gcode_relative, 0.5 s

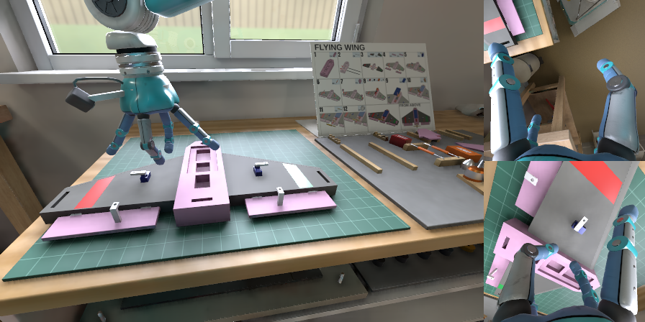R 513 -63 78, -2 -5 -100, 89 -45 0, 29, tips 0 -21 123, 92 0 112, 0 21 123, -91 0 113. L 402 255 196, 1 1 -100, -97 -23 -1, 122, tips 0 68 123, 93 0 111, 0 -68 123, -96 0 109. Base. Head -26 28. Camera 159 -41 232, 79 -40 -46, -45 -90 0

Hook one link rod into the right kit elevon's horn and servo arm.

T1 G91 G1 X0.0 Y0.3 Z-0.4 A0.0 B0.0 C0.0 S126.1
T1 M100 (thumb) 0.0 -48.5 0.2
T1 M100 (index) -21.5 0.0 13.7
T1 M100 (middle) 0.0 50.3 -0.2
T1 M100 (ring) 19.8 0.0 11.8
T2 G91 G1 X0.0 Y0.0 Z0.0 A0.0 B0.0 C0.0 S121.5
